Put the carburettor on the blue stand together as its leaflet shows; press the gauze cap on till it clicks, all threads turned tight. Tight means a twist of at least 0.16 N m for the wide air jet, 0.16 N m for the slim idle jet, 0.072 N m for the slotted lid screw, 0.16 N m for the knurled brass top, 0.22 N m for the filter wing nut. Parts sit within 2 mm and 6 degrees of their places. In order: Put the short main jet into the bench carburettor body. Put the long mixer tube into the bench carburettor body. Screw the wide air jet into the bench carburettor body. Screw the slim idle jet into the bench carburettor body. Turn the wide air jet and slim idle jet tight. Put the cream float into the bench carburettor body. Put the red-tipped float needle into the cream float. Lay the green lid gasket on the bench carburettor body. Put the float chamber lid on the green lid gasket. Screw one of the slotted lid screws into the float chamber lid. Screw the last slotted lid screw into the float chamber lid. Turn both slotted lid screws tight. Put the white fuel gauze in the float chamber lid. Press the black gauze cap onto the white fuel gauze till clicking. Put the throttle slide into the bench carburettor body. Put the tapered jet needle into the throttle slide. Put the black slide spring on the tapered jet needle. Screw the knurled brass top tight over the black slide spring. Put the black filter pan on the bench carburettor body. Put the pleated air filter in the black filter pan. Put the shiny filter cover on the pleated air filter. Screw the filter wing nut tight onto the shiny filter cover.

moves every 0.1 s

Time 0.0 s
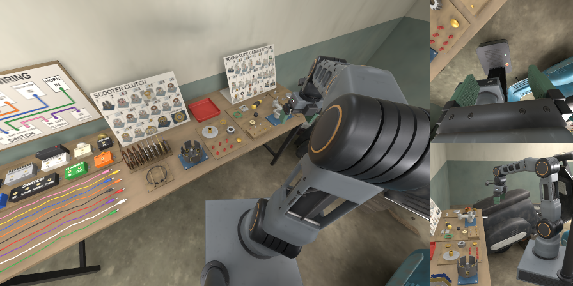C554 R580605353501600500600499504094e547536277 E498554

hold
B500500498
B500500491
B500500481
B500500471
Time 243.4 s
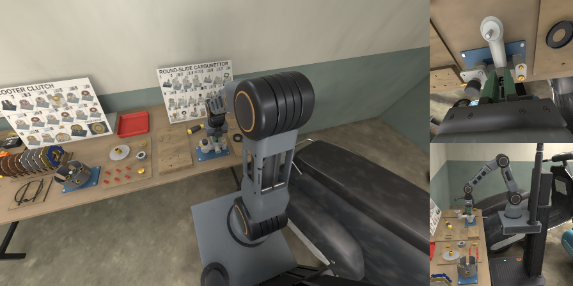C554 R502643361500600501596500528012e523540298 E483554

hold
hold
hold
hold
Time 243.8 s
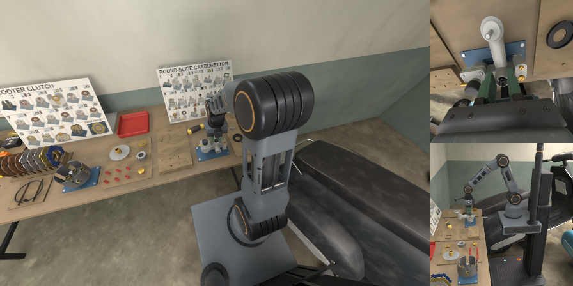C554 R502643361500600501596500528023e523540298 E483554

R500497500
R500492500
R501488500500500500524
R504486500
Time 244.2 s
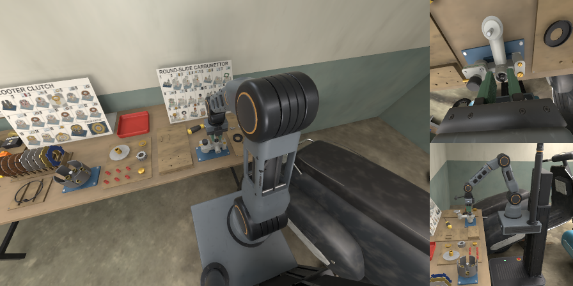C554 R503639361500600501596500528023e524539297 E483554

R517488502500497500500
R536491503500494500500
R552499503500492501500
R558510502500490500500
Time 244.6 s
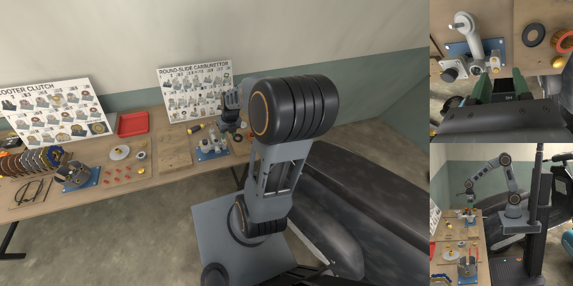C554 R519637362499600501593501536045e528538294 E483554

R561518503500489499500
R563520503500488499500
R563520503500489500500
R562520503501490500500
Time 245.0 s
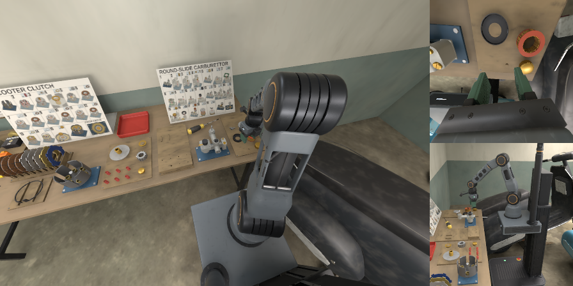C554 R545645363499600500586501551047e535540299 E483554

R553520502501491499500
R537521501500493499500
R521518501500496499500
R509513501
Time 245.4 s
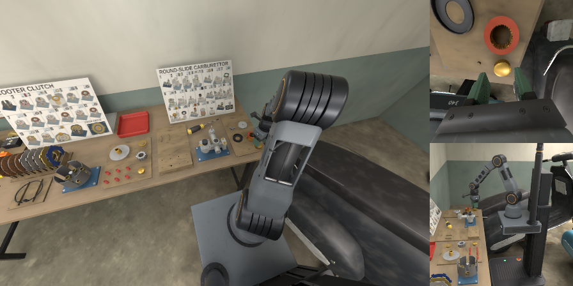C554 R559653363499600501581500558047e542543306 E483554

R502507500
R500503500
hold
hold
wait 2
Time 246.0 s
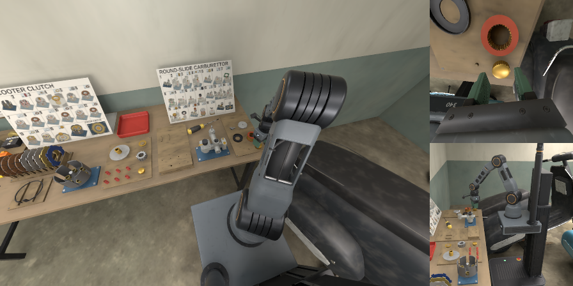C554 R559655364500600501581500558047e542544307 E483554

R500503500
R500507500
R500512500
R500514499
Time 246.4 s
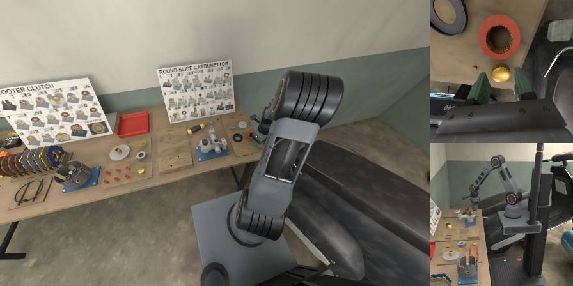C554 R559658364500600501581500558047e543545309 E483554

R500512499
R500508500
hold
hold
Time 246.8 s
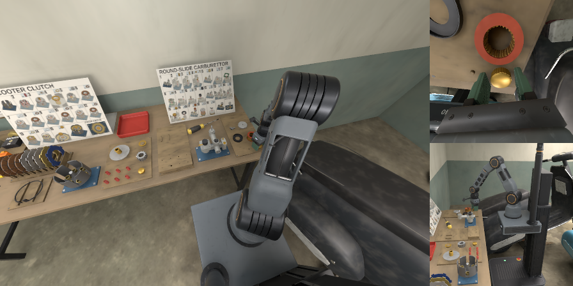C554 R559661364500600501581500558047e544546311 E483554

R500500500500500500474
hold
hold
hold
hold
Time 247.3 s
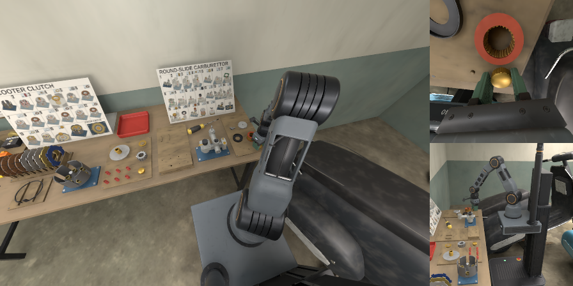C554 R559661364500600501581500558036e544546311 E483554

hold
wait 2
R500496500
R499491500
R498487500
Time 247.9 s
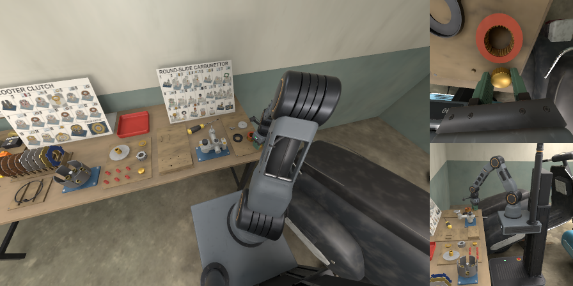C554 R559659363500600501581500558036e543546310 E483554

R493483500
R479475498
R464469497
R450469496
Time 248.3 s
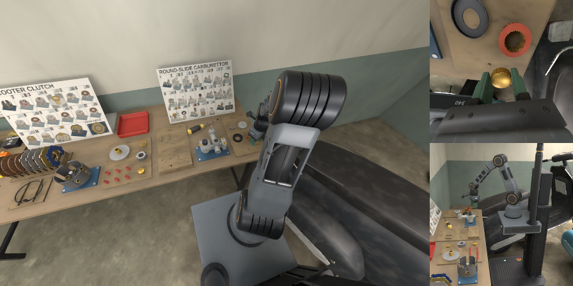C554 R551649363500600501581499558036e538541302 E483554

R440474495
R437477494
R436478494
R437479494
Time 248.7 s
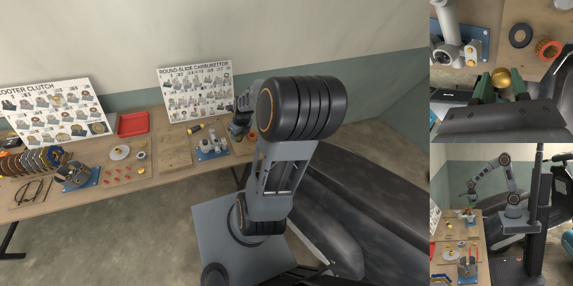C554 R525639361500600501581499558036e530538293 E483554

R440482494
R451494495
R465505497
R481509499499500500500
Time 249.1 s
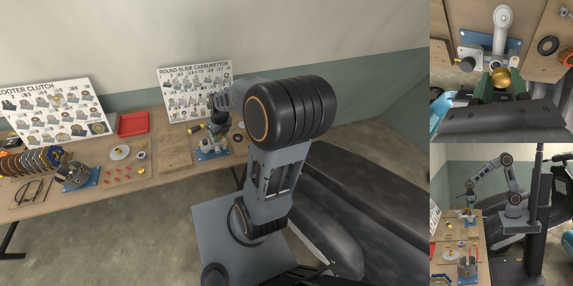C554 R505636359500600501581499558036e526538292 E483554

R493508500
hold
hold
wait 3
R500501500
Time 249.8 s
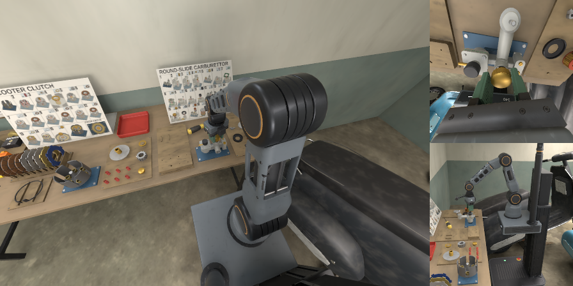C554 R503638359500600500581500558036e525538293 E483554

R500502500501500500500
R500503500
R500504500501500501500
R500505500501500501500
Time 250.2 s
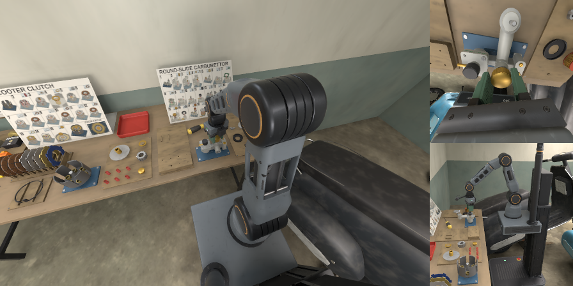C554 R503639359500600502581499558036e525538294 E483554

R501506500502500501500
R500506500
R500505500
R500504500
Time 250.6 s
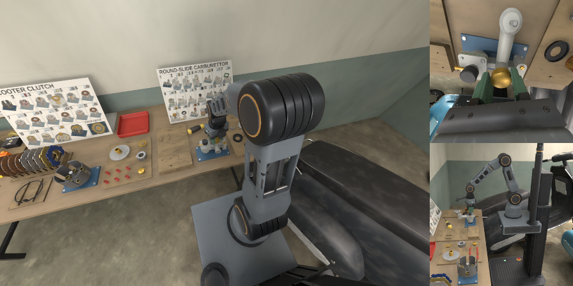C554 R503642358499600503581499558036e524538294 E483554

R500503500
R500502500
R500500500
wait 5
R500500500500500500510
R500500500500500500506
hold
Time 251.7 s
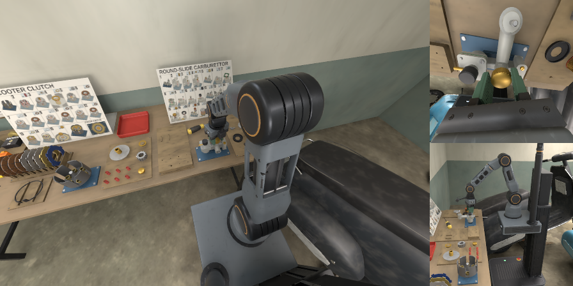C554 R503642358499600503581499558036e524539295 E483554

hold
R501500499
R507501495499500499500
R511501493498500499500
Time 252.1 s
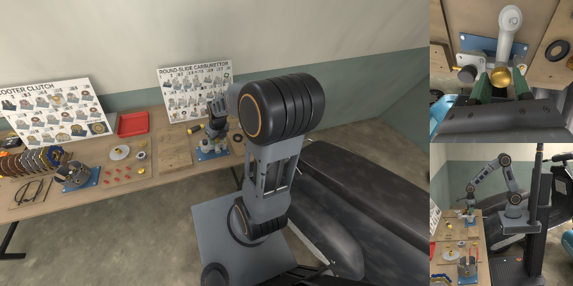C554 R504642358499600503581499558042e525538294 E483554

R500501507
R487501521
R483501518
R489500502
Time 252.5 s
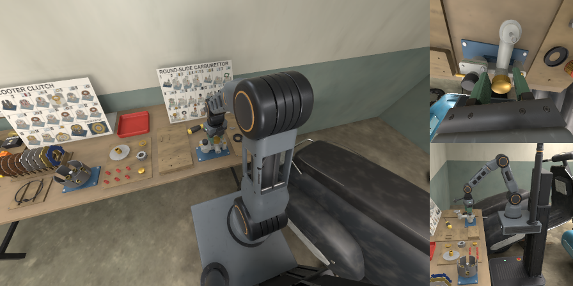C554 R501643362500600501581500558042e523540298 E483554

R503499483500500500500
R516499474
R517500482
R511500499
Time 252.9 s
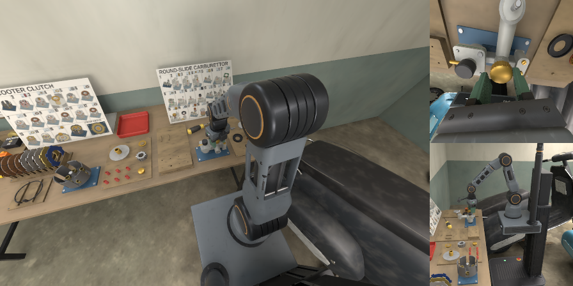C554 R505642355500600501581499559042e525538293 E483554

R496500518
R484500526
R483500518
R490500501
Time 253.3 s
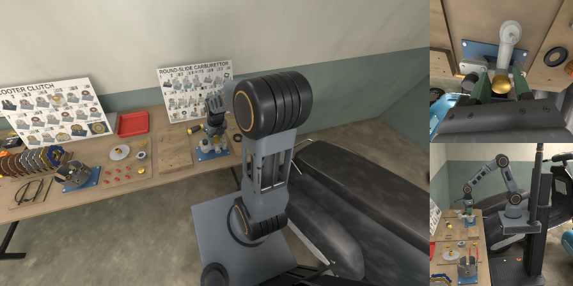C554 R501643362500600501581500559042e523540299 E483554

R504499483
R516500475
R517500481
R511500498
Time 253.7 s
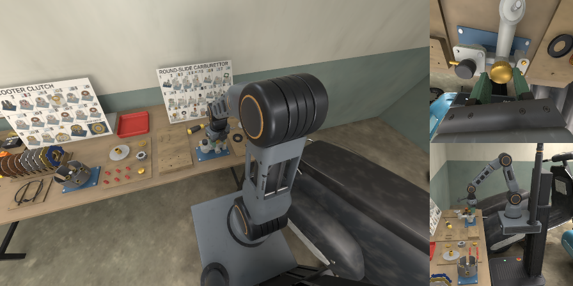C554 R505642355500600501581499559042e525538293 E483554

R496500518
R484500526
R483500519
R489500502
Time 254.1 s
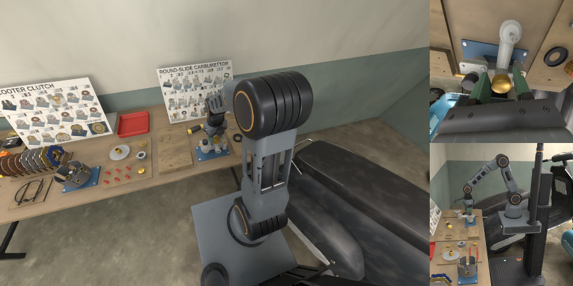C554 R501643362500600501581500559042e523540299 E483554

R503500483
R516500474
R517500481
R511500498
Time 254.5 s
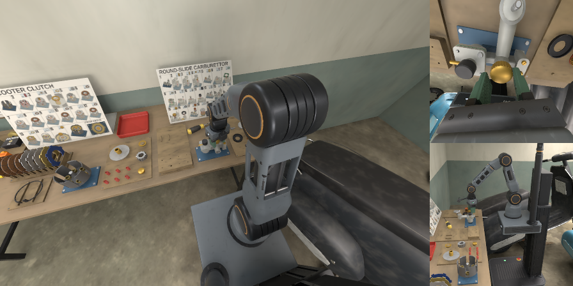C554 R505642355500600501581499559042e525538293 E483554

R497500518
R484500526
R483500519
R489500502
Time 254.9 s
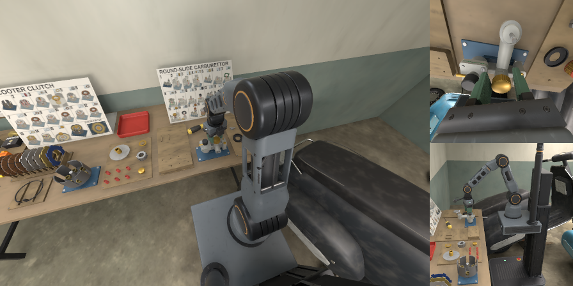C554 R501643362500600501581500559042e523540299 E483554

R503499482
R516499474
R517500481
R511500498
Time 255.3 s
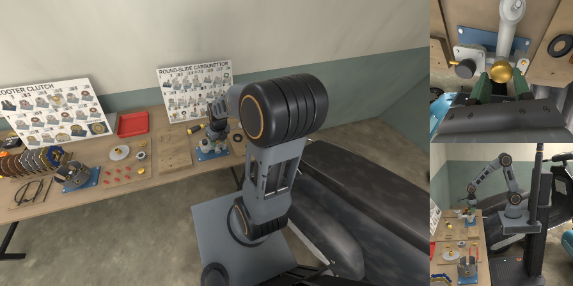C554 R505642355500600501581499559042e525538293 E483554

R497500518
R484500527
R482500519
R490500502
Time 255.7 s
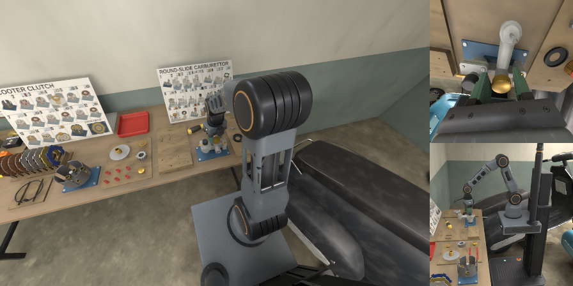C554 R501643362500600501581500559042e523540299 E483554

R504499482
R516500474
R517500481
R510499498
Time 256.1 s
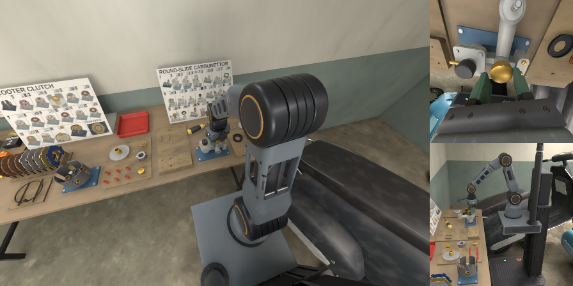C554 R505642355500600501581499559042e525538293 E483554

R496500518
R485500526
R483500518
R489500502
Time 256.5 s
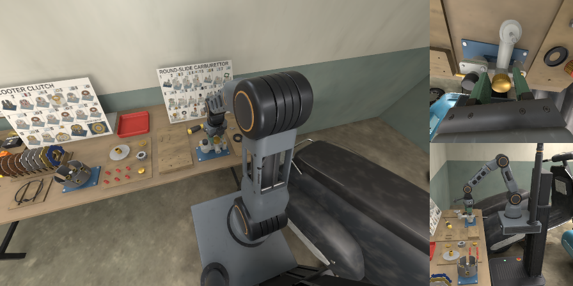C554 R501643362500600501581500559042e523540299 E483554

R504500483
R516500474
R517500481
R511500498
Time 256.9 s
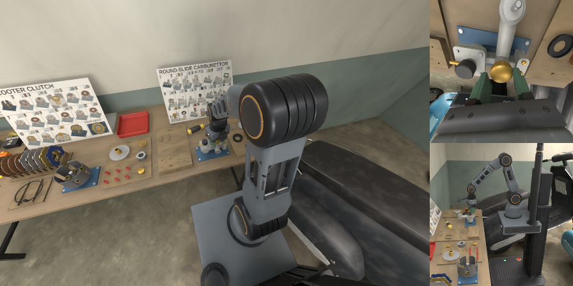C554 R505642355500600501581499559042e525538293 E483554

R496500518
R484500526
R483500519
R490500501
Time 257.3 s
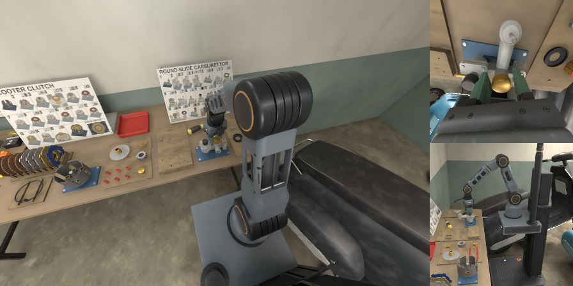C554 R501643362500600501581500559042e523540299 E483554

R503499482
R516500474
R517500481
R513500496
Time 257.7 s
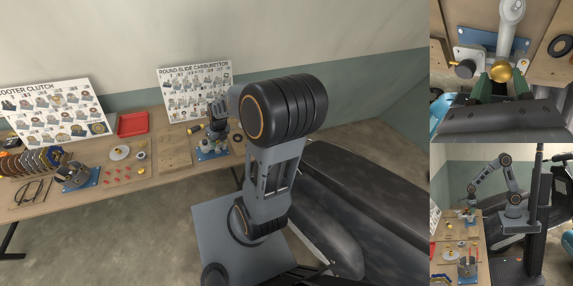C554 R505642355500600501581499559042e525538293 E483554

R507500503
hold
hold
hold
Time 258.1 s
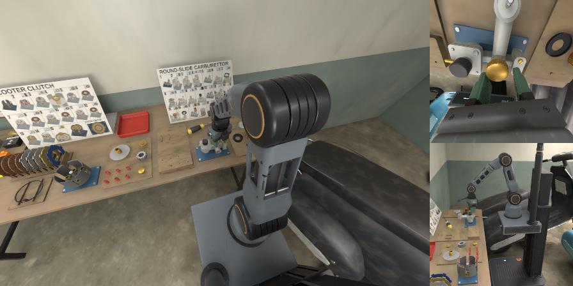C554 R506643355500600501581500559043e526538293 E483554

R491500515
R482500527
R482500520
R489500503
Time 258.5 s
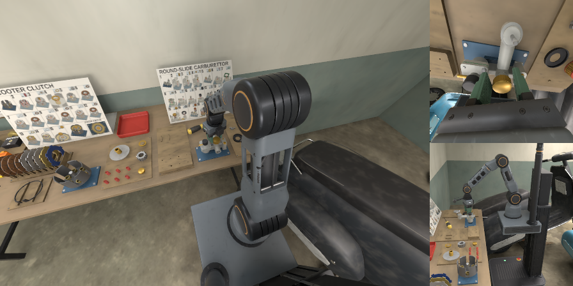C554 R500643362500600500581500559042e523540299 E483554

R503499483
R516500474
R518500481
R512500497
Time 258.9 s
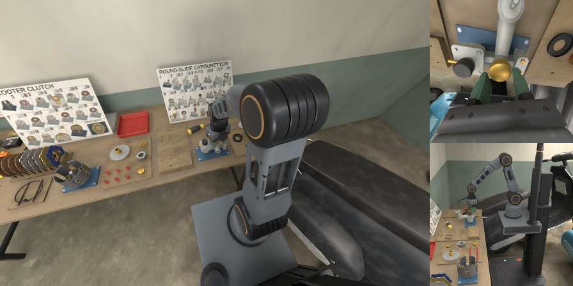C554 R505642355500600501581499559042e525538293 E483554

R496500517
R484500526
R482500520
R489500503
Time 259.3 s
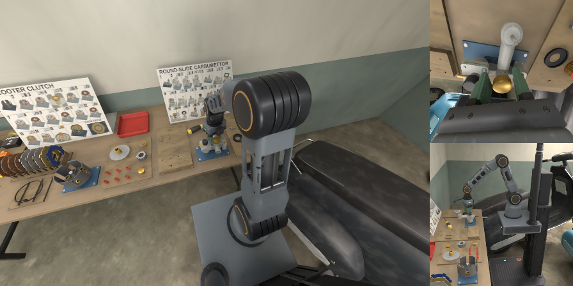C554 R500642362500600500581500559042e523540299 E483554

R504500483
R516500474
R518500480
R512500497
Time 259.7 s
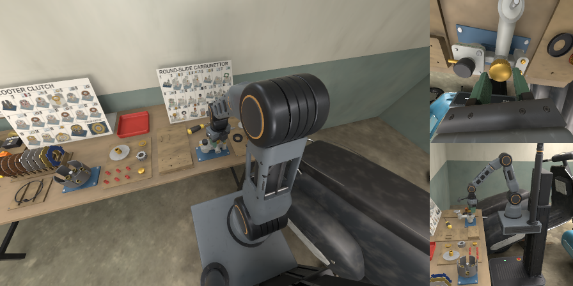C554 R505642355500600501581500559042e525538293 E483554

R496500517
R484501526
R482500520
R488500503
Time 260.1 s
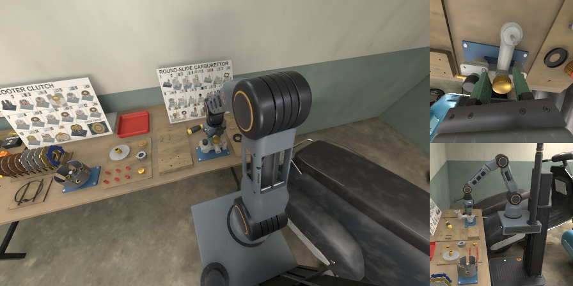C554 R500643362500600501581499558042e523540298 E483554

R503499483
R516499474
R518500480
R512500496
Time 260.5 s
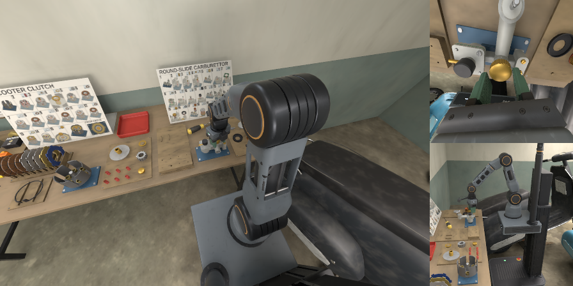C554 R505642355500600502581499559042e525538293 E483554

R497501517
R484501526
R482500520
R488500503
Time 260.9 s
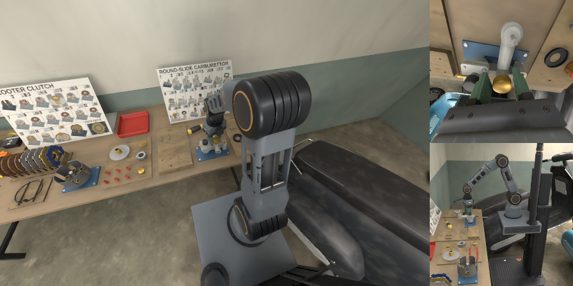C554 R500643362500600500581500559042e523540299 E483554

R504500483
R515499475
R511500486
R500500505
